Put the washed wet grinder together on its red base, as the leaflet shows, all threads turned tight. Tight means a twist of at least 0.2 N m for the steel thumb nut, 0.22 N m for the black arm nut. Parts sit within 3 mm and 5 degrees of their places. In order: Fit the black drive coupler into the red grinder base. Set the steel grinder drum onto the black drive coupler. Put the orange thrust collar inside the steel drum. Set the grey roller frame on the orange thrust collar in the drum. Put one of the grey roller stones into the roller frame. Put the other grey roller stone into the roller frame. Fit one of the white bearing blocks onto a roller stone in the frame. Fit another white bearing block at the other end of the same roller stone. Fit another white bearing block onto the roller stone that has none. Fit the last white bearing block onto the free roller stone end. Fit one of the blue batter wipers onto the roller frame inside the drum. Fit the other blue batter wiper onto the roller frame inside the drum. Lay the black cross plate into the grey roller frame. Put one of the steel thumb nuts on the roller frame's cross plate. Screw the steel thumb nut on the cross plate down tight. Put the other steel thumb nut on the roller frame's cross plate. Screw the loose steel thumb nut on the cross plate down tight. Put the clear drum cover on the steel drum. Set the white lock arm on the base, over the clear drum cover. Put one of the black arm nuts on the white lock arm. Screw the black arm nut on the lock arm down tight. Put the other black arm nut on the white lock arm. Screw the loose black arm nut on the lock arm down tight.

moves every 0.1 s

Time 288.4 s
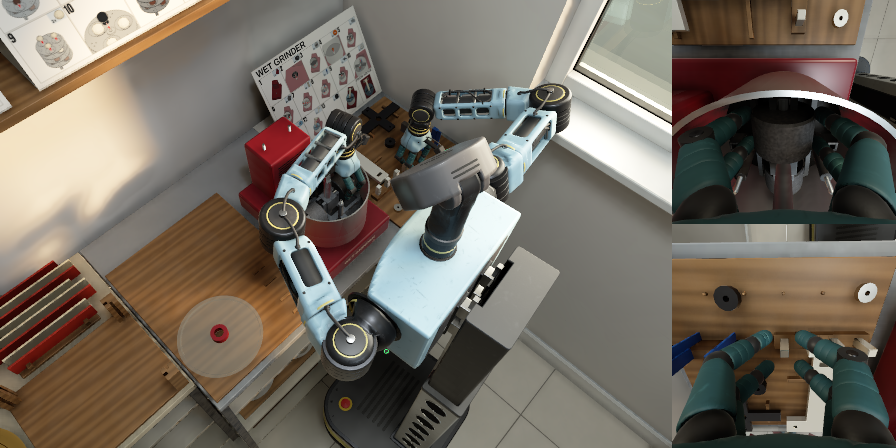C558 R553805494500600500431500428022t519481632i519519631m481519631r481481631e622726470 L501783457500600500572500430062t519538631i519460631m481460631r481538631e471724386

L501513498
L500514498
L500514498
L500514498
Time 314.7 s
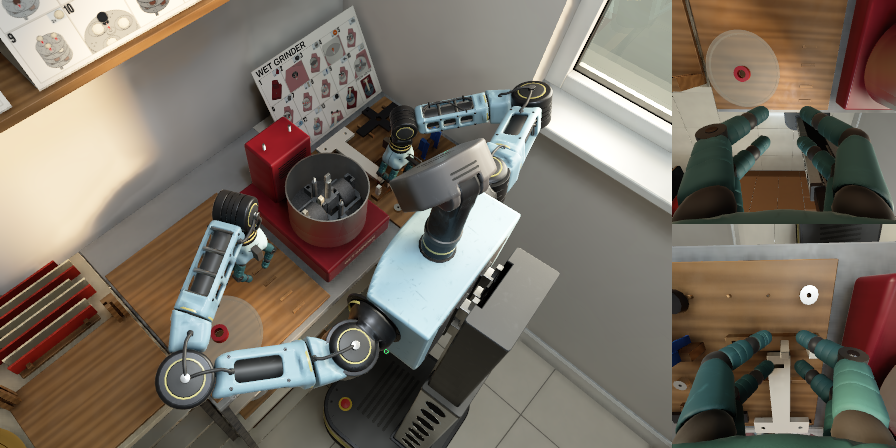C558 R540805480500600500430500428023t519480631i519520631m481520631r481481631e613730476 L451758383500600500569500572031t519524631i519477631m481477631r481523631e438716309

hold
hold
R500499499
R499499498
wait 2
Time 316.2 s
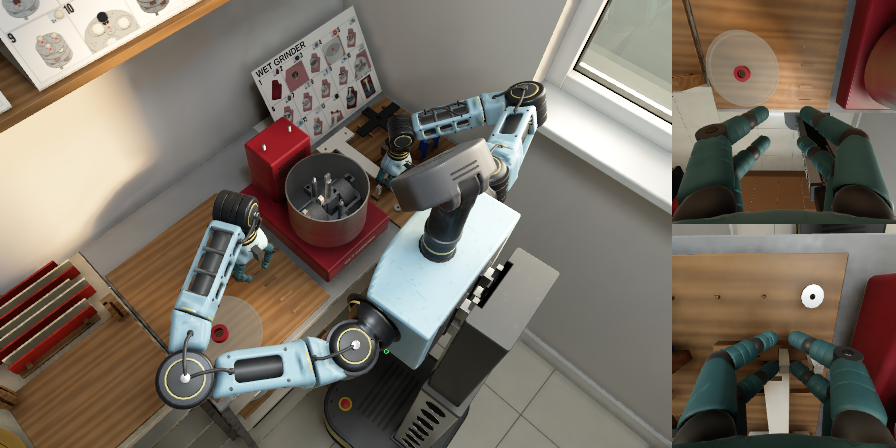C558 R539812479500600500431500428010t519486629i519512629m481514629r481487629e611731477 L451758383500600500569500572031t519524631i519477631m481477631r481523631e438716309

Rt500501502i500500502m500504502r500496502
Rt500502500i500500501m500501501r500499500
Rt500504498i500494498m500493498r500507497
Rt500502500i500499500m500496500r500504500
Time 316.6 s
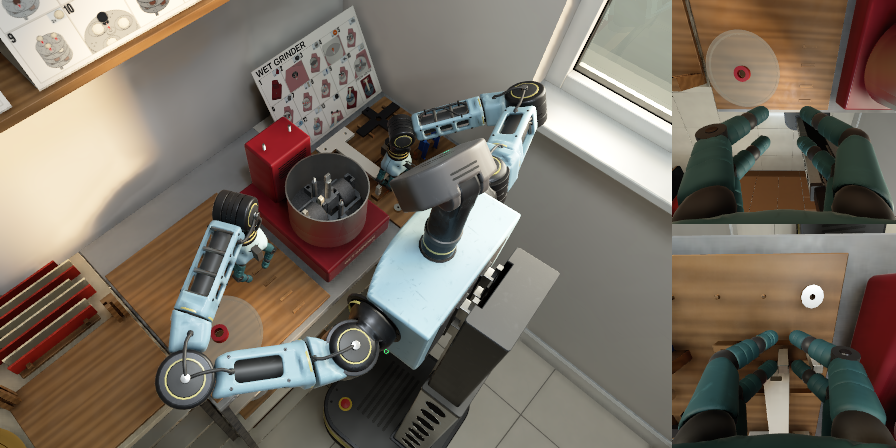C558 R539812479500600500431500428009t519487631i519513631m481515631r481486631e611731477 L451758383500600500569500572031t519524631i519477631m481477631r481523631e438716309

Rt500504499i500494498m500495498r500506498
Rt500507497i500489495m500489495r500511495
Rt500499500i500501501m500498500r500501500
Rr500500501
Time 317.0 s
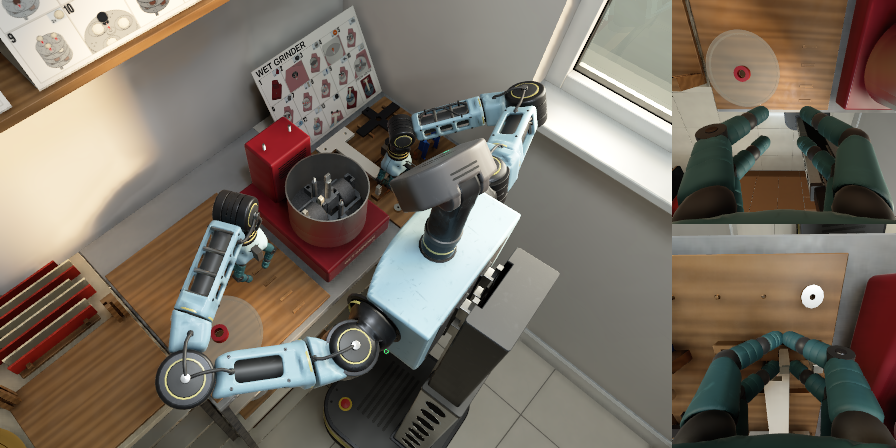C558 R539812479500600500431500428000t519492629i519506628m481513630r481488630e611731477 L451758383500600500569500572031t519524631i519477631m481477631r481523631e438716309

hold
hold
R500487499m500498500
R499473499500498500500r500502500
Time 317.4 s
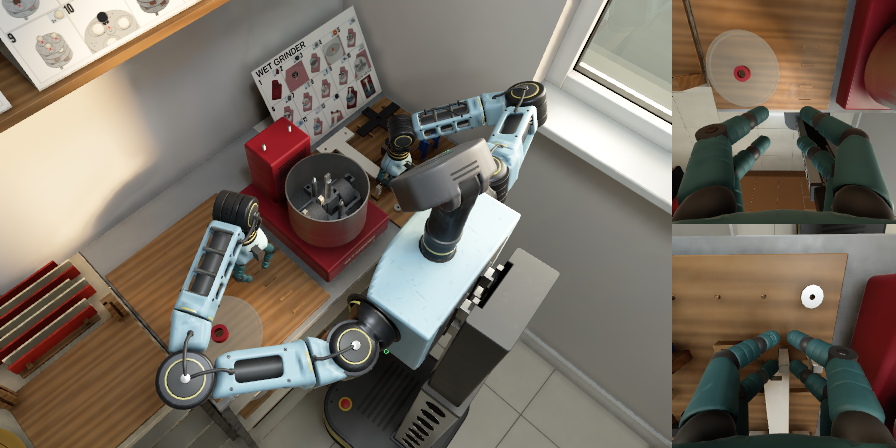C558 R539812479500600500431500428006t519488631i519511631m481513631r481487632e611731477 L451758383500600500569500572031t519524631i519477631m481477631r481523631e438716309

R495455496500494500500m500497500
R492443493500490500500
R488434491500487500500r500503499
R487430491500485500500m500497499
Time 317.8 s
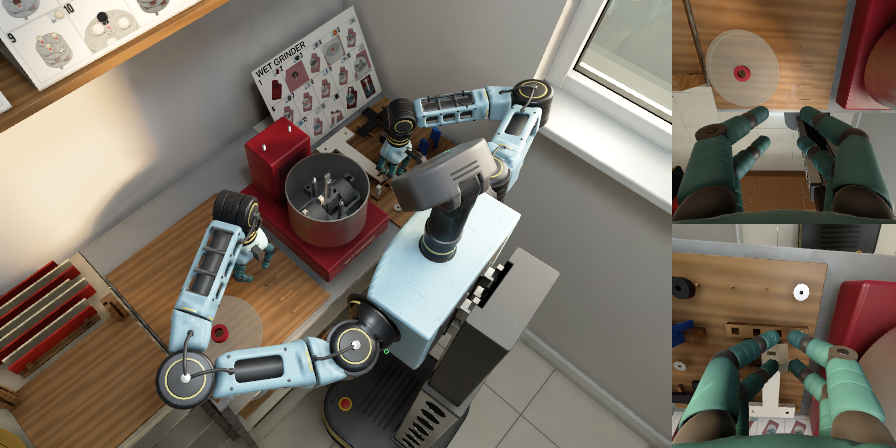C558 R537794478500600500438500422007t519488631i519511631m481513632r481487632e613729476 L451758383500600500569500572031t519524631i519477631m481477631r481523631e438716309

R487428491499485500500r500504499
R487427490499484499500e482486510 Le500501500
R485429489499482499500r500504498e476484512
R481433487500478499500m500497498r500504498e470479513
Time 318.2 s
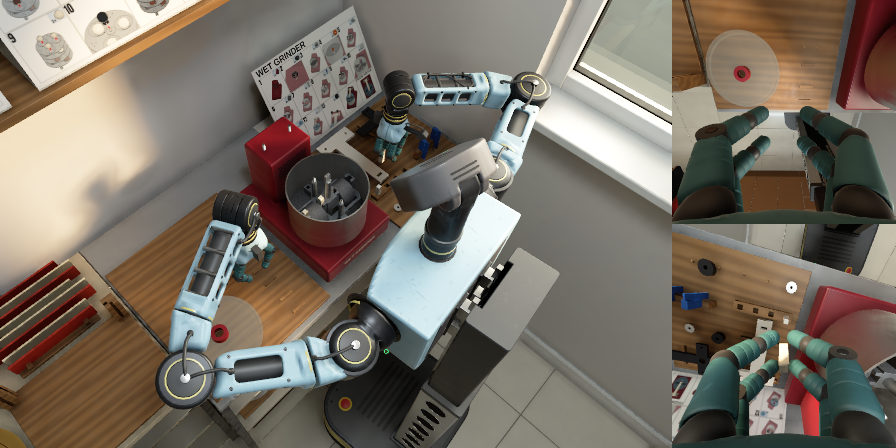C558 R533773475500600500451500413007t519488631i519511631m481512632r481487632e608725479 L451758383500600500569500572031t519524631i519477631m481477631r481523631e438716309

R475447483499471500500e463481514 Le501497499
R470462480499465500500m500496498r500504498
R467479478499462500500
R465490477499460500500
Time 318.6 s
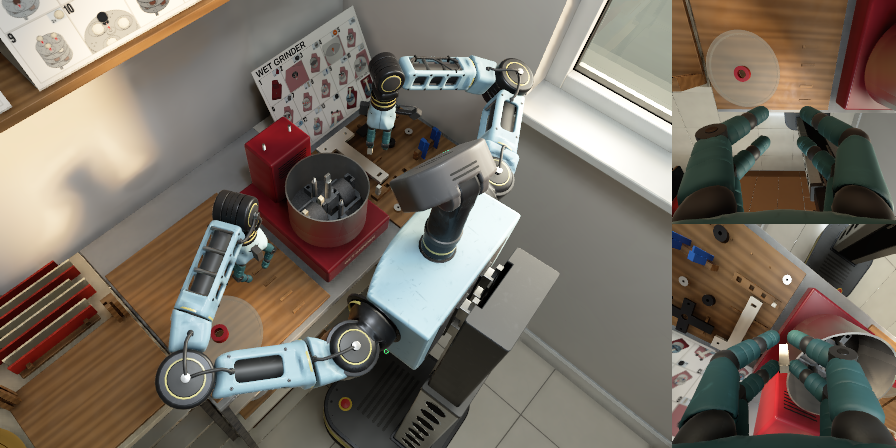C558 R524755470500600499483499402007t519488631i519511631m481513631r481488631e595719483 L451758383500600500569500572031t519524631i519477631m481477631r481523631e438715309

R465497476499460501500
R465499476499460501500r500504498
R465502477499460502500m500495498e460493502
R466507477499461501500r500505499
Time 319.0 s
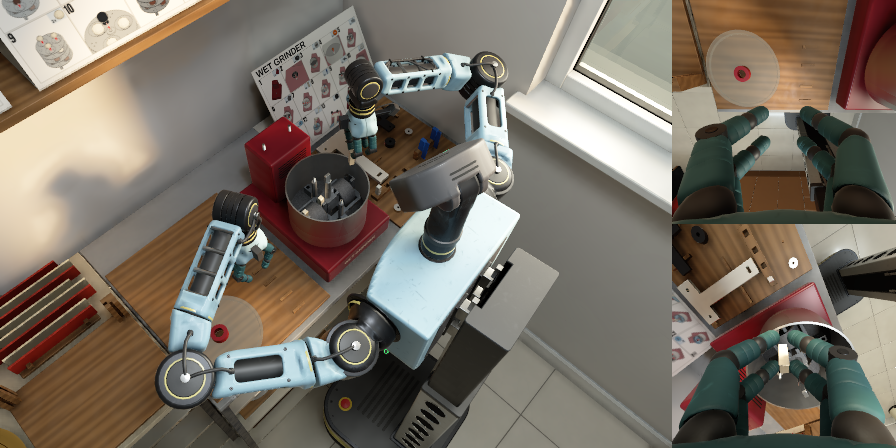C558 R510754462501600498535498406007t519488631i519511631m481513631r481488631e581717486 L451758383500600500569500572031t519524631i519477631m481477631r481523631e438715309

R470521480499465502500r500505499
R475534483499470501500
R484538489499480502500
R492534493500488501500
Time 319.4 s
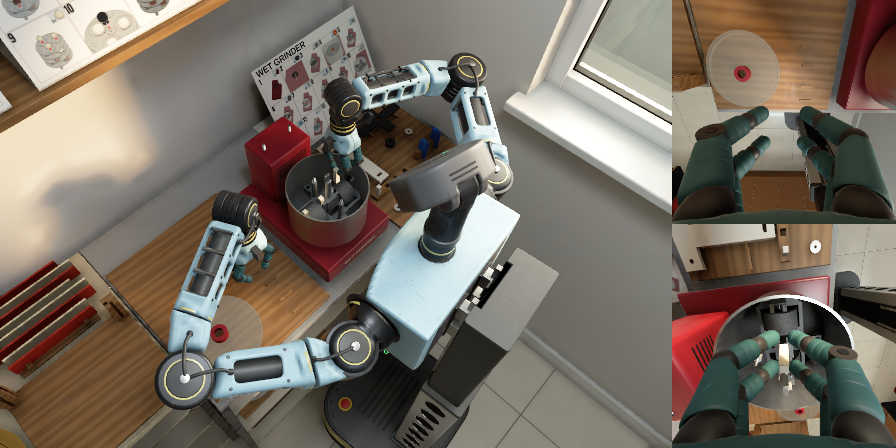C558 R501763456502600497567497426007t519488631i519511631m481512631r481487631e570719486 L451758383500600500569500572031t519524631i519477631m481477631r481523631e438715309

R498522497
Rr500506498
R501503499500500501500m500495498
hold
